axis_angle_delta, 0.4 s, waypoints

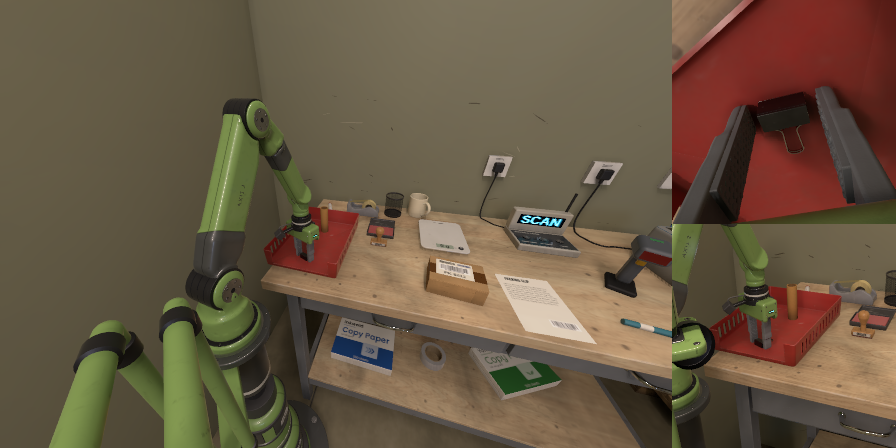R 261 194 8, 0 0 -100, -37 93 0, 47. Camera 45 -402 511, 43 75 -51, 87 -50 0

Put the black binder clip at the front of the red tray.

position: -0.1 -0.2 5.0; rotation: -0.57 0.73 -0.37 0.1; gripper: 8.7
